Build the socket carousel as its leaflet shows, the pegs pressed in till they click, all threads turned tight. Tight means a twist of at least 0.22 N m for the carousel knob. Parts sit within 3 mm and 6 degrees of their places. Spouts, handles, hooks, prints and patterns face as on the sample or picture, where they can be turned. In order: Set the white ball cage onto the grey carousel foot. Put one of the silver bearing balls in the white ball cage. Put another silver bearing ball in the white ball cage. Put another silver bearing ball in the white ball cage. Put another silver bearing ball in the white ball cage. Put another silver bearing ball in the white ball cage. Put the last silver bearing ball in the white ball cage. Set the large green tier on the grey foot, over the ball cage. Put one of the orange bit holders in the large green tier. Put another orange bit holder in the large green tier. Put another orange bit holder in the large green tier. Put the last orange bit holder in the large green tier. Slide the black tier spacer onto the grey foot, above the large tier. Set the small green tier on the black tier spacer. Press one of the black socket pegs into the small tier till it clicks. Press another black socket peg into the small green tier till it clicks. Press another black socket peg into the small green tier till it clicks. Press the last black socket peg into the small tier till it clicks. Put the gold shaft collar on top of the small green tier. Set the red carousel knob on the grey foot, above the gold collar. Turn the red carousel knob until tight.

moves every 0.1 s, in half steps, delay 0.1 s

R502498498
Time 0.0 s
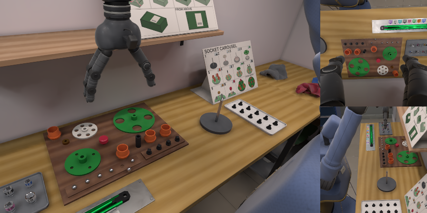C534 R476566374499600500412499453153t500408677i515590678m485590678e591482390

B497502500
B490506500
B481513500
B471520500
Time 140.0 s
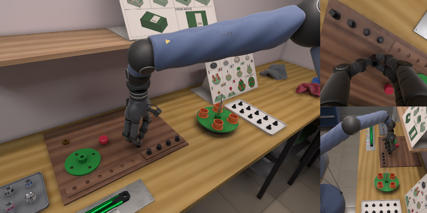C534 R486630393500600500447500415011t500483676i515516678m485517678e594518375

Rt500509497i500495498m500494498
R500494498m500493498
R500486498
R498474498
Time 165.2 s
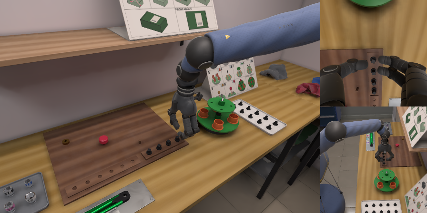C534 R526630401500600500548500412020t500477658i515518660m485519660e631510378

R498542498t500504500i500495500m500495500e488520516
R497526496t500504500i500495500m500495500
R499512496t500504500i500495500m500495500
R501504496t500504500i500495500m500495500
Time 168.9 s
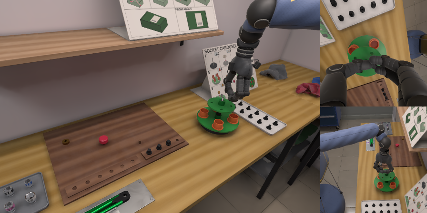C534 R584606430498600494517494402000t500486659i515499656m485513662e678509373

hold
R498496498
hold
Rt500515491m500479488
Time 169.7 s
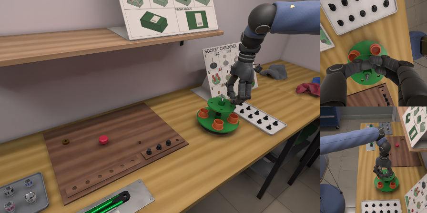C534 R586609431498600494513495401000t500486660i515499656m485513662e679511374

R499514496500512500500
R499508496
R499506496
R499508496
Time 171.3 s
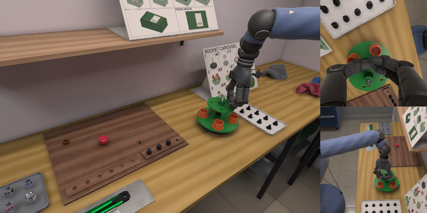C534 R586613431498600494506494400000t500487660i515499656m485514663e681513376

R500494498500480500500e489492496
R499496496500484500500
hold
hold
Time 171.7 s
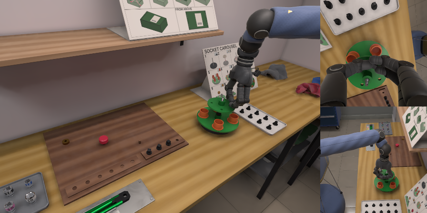C534 R586613431499600494516494401000t500487660i515499656m485514663e679512374

R500498498
hold
Rt500512492i500497498m500485492
R499498496500498500500t500504498i500499500m500495498
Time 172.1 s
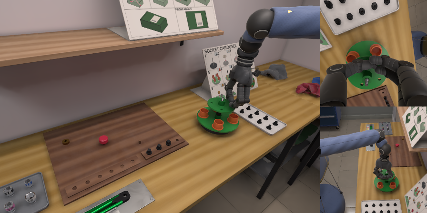C534 R586613431499600494516494401000t500487660i515499656m485514663e679512375

Rt500499500i500501500m500501500
R500496498t500498500i500502500m500502500
R500494498t500496500i500504500m500504500
Rt500496500i500505500m500505500
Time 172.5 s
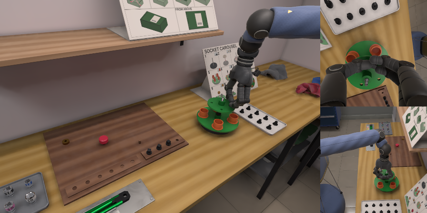C534 R586613431499600494517494402002t500484660i515501656m485516663e679512374

R499492496t500489499i500518502m500509499
R500484498t500494499i500517503m500505498
R495472497i500514503m500502498
R482460488
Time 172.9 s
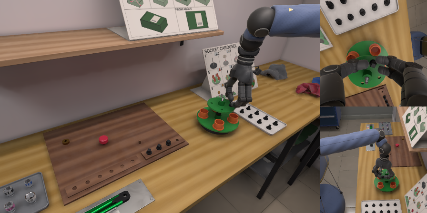C534 R586610431499600494517494402021t500477659i515517659m485522661e679510373

R465450481i500503501
R443446470502490500500
R427448460502478500500i500501500e441464482
R416464454502470500500i500501500e433468486
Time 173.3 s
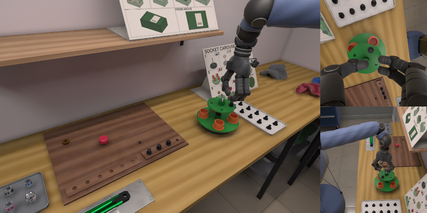C534 R575599425499600495524495403022t500477659i515520660m485522661e670504370

R412486452502468500500e435480496
R410510455502466500500e436494507
R412526454502466502500e439502511
R416538454502464502500e446508516
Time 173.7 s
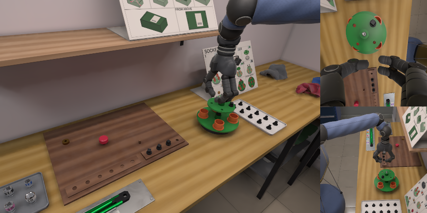C534 R556601416501600496547496412022t500477659i515521660m485522661e655501369

R418544453502464502500e444512518
R421546455500464502500e444514518
R421550457501464504500e442518517
R421550457503466504500e440518517
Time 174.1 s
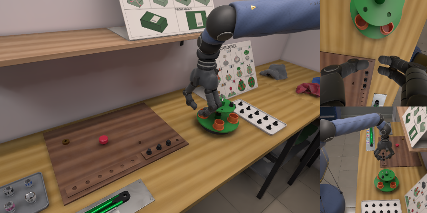C534 R539611407501600498569497428022t500477659i515521660m485522661e642502372

R421550455503468504500e438518515
R423550457501470504500
R425554458500474502500
R441550468500486502500
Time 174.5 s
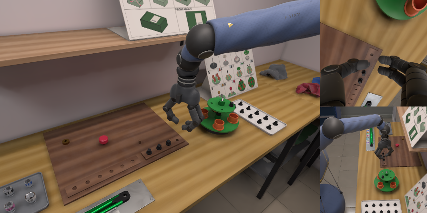C534 R522622398501600499583499444022t500477659i515521660m485522661e627506374

R458544476
R480524487
R493506495500500502500
hold
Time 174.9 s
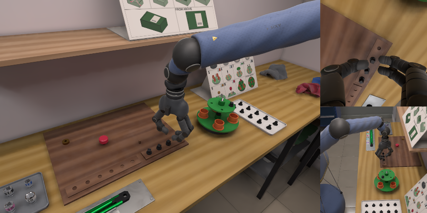C534 R517629396501600499584499446022t500477659i515521660m485522661e622509376

hold
R498522498t500505499i500496500m500495499
R496544499500498500500i500495500m500494499e488522518
R498544498t500505499
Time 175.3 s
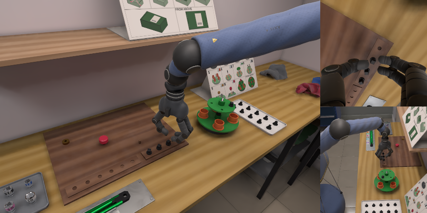C534 R516634396500600499585499447016t500480658i515518660m485518660e621511378

R497524496t500504500i500495500m500495500
R499512496i500495500m500495500
Rt500503500i500495500m500495500
Rt500503500i500495500m500495500
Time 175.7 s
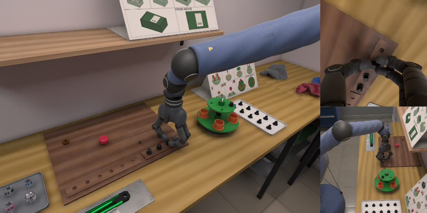C534 R516638396500600499585499447007t500484659i515513660m485513660e620513380

R500500498t500499500i500495500m500501500
R500500498t500499500i500498500m500499500
Rt500505497i500497498m500495497
Rt500511494i500494495m500490495
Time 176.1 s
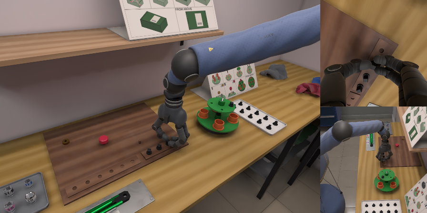C534 R516638396500600499585499447004t500484658i515509660m485512660e620513380

Rt500515491i500491493m500488493
R500496498i500493495m500487493
R500488498t500514491i500495498m500485492
R502476498i500497500m500483492
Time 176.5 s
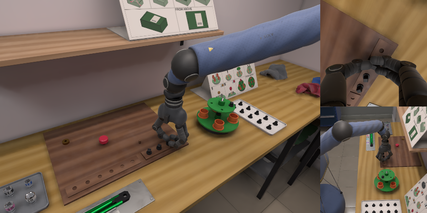C534 R516637396500600499585499447000t500486658i515501654m485514661e620513379

R515462504502502500500t500514492
R528452510500510500500t500514491
R534450513500528500500
R537456515500546500500t500515491i500496499m500481491e538494500
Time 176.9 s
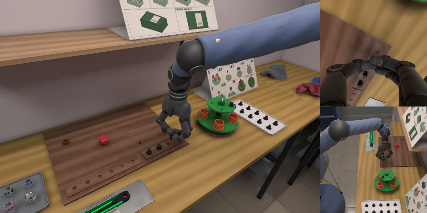C534 R521628398500600499579500439000t500487659i515500655m485514661e627510378

R537462517500556498500e539498502
R539462517498562498500e539504506
R539464517498562498500i500496498m500480490
R541468516500564498500
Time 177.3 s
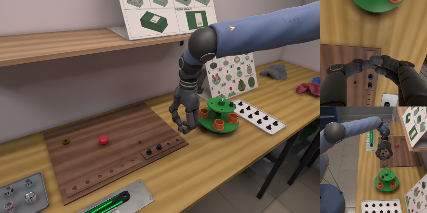C534 R530621402499600498546499411000t500487660i515500656m485514662e637509379

R541472516500564498500
R539476517498562498500
R539478517498562498500e540510510
R541480516500564498500e542508508
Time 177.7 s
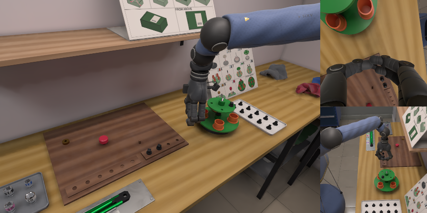C534 R539616406498600497500497400000t500487660i515499656m485514662e646512381

R541480514500562500500e544512508
R543482516498562500500e545512505
R543484518498564500500e541494490
R543484518500564500500e541492488
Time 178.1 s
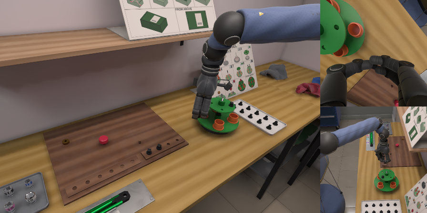C534 R548613410496600497455496411000t500487660i515499656m485514662e656512380

R543484518500562500500e544504498
R547486519500562500500e549516505
R549486519500562500500e549518505
R549486519500562500500t500516489m500480488e546504493
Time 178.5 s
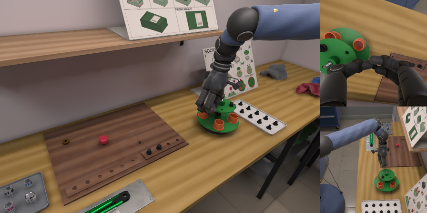C534 R558610414495600499420495440000t500487660i515499656m485514662e667514380

R549486519500560500500e542490482
R549488519500554500500e540496486
R552494521502536500500e544508494
R548502521502516500500e538514500
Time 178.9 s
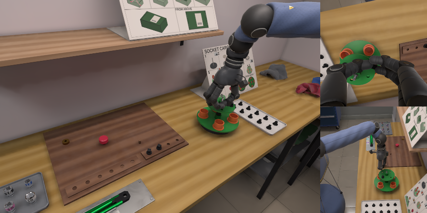C534 R569608419494600501404494474000t500487660i515499656m485514662e676513377

R528502512500506498500e523510503
Re507506503
hold
hold
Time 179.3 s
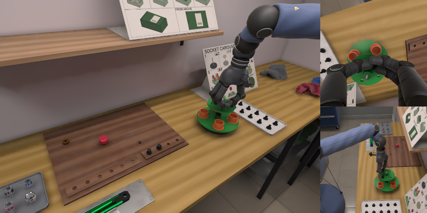C534 R573609421494600501403494476000t500487660i515499656m485514662e679514377

hold
R502498498
hold
hold
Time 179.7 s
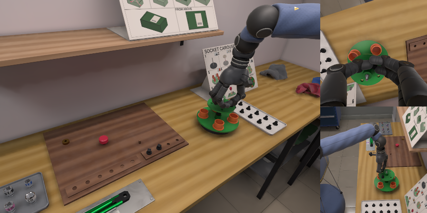C534 R573609421494600501403495476000t500487660i515499656m485514662e679514377

hold
R497504496500508502500
R497510496500516502500
R498512498500514500500
R498508498
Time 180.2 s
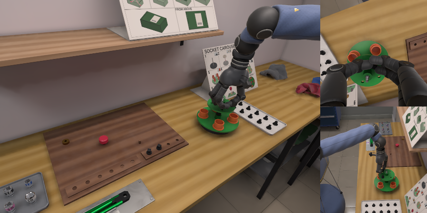C534 R573611421494600501402494483000t500487660i515499656m485514662e679516378

R497508496
R499508496
R500512498
R500516498
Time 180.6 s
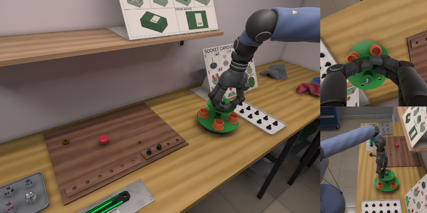C534 R572612421494600502401494484000t500487660i515499656m485514662e679516379

R500520498500500500500t500515491m500479488
R500520498
R500518498t500516490m500481491e503508504
hold
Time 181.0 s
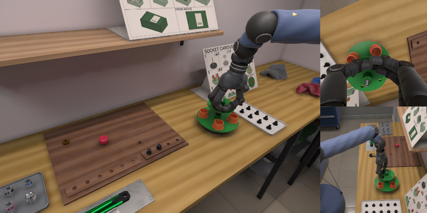C534 R572614421494600502401494484000t500487659i515499656m485515661e680517379

hold
hold
R500504498t500512493i500497498m500485494
R500498498t500504498i500499500m500494499
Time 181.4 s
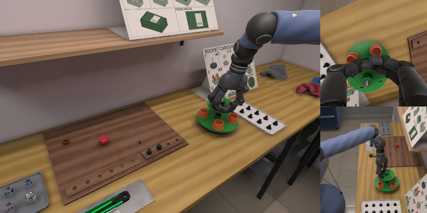C534 R572614421494600502401494485000t500487659i515499656m485515661e680517379

R500494498t500499500i500501500m500501500
R500492498t500498500i500502500m500502500
R500492498t500496500i500504500m500504500
R500490498t500495499i500505500m500504499
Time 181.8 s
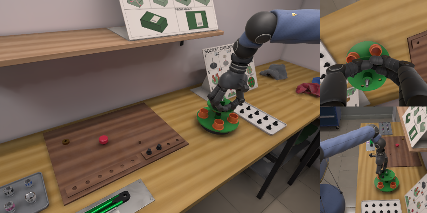C534 R572613421494600502401494484000t500485659i515500656m485516662e679516378

R500482498t500490499i500517502m500509499
R495474495t500494499i500517503m500505499
R480470487i500514503m500502499
R458472478500504500500i500507502
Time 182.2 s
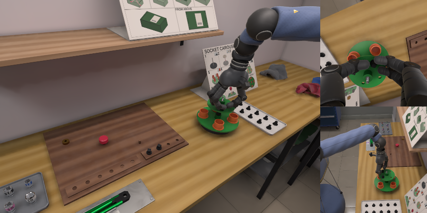C534 R572610421494600502401494484020t500477658i515516658m485523661e678514377

R436488467500518498500e446486506
R419506457500532498500i500502501m500499500e431492512
R410518453500540498500e422500518
R412524454500544498500e420508522
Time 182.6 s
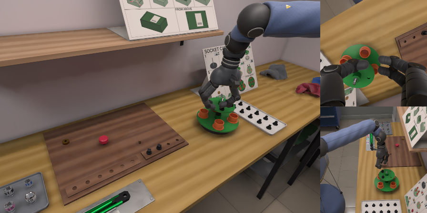C534 R557609414495600502400495501022t500477658i515520660m485522660e664512379

R412524454498546498500e417496510
R412524454498548498500e413488499
R414526454500548498500e413500503
R414526454500548498500e417516512
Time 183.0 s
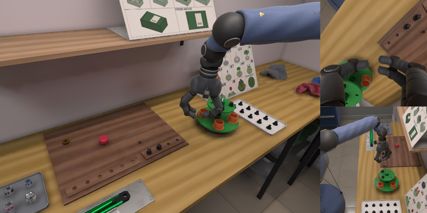C534 R539614404498600502406498535022t500477658i515521660m485521660e645510380

R415528456498546500500e418524518
R415528458498544500500e420526518
R415530456498542500500e417530516
R419532457498538500500e421532512
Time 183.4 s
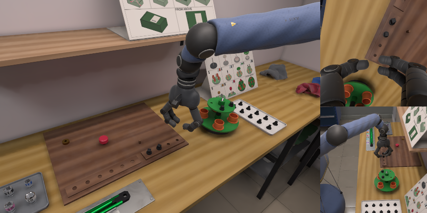C534 R520621396500600501423499564022t500477658i515521660m485521660e626515382

R434534465498522500500e437530511
R454534474500508502500e453528511
R476520485500502502500e477518507
hold
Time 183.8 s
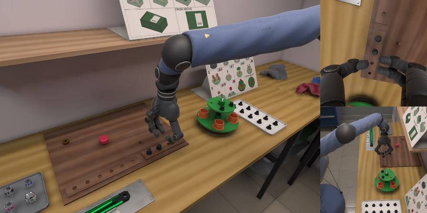C534 R508628389501600501433500574022t500477658i515521660m485521660e615519383

hold
hold
hold
hold
R498498498
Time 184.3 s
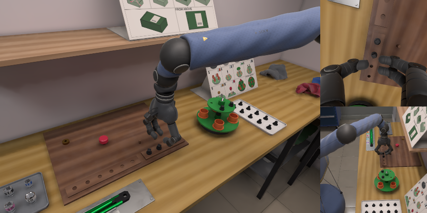C534 R507629389500600500433500574022t500477658i515521660m485521660e616519383

hold
R497498496
hold
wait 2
R498522498t500505500i500495500m500495500
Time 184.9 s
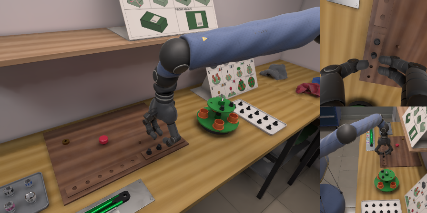C534 R507629389500600500433500574022t500477658i515521660m485521660e615519383

R498544498
R500544498i500495500m500495500
R500526498t500503500i500495500m500495500
R500510498t500503500i500495500m500495500
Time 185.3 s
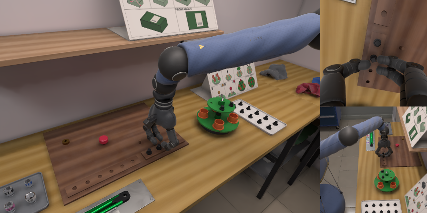C534 R507636389500600500433500574012t500482658i515516660m485516660e614524387

R500504498t500503500i500495500m500495500
Rt500504500i500495500m500495500
R500500498t500498500i500501500m500495500
Rt500499500i500499500m500500499
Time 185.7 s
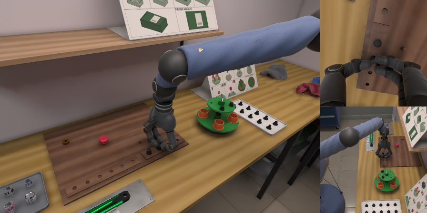C534 R507637389500600500433500574005t500484659i515512661m485511660e614524387

Rt500505497i500495497m500497498
Rt500511494i500490495m500493495
Rt500515491i500488493m500490494
R499496496t500514492
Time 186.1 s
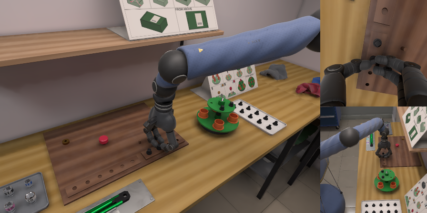C534 R507638389500600500433500574002t500485658i515513660m485505657e614525387

R500488498t500514492i500485492m500495498
R502476500i500483492e503488493
R513462508t500514492m500497500e517480491
R527454520i500482491m500497499e531478491
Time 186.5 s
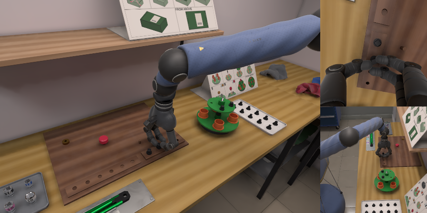C534 R508635390500600500433500574000t500486658i515514661m485500655e616522385

R548450537e550480495
R562448549500496500500t500514491i500480490m500496498e564480497
R569446555502494502500e570480496
R571446554502492502500e570480494
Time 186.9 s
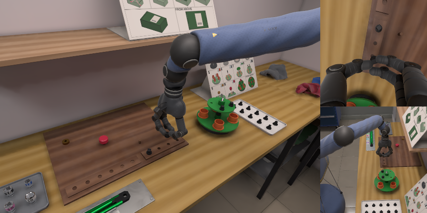C534 R518624398499600500432499573000t500487659i515514662m485500655e629517384

R573448554502492500500e568482492
R571450556502492500500e563484491
R571452556502492500500e561486489
R571450556500492500500e559486487
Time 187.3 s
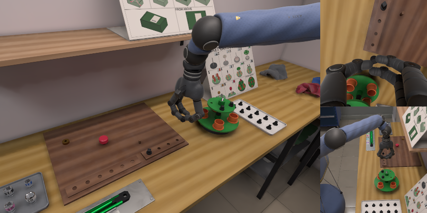C534 R534614411498600501427497569000t500487659i515514662m485500656e644513382

R571450554500492500500e553472474
R571450556502492502500e545460463
R573454556502492502500e544470469
R575460558502494500500e544486481
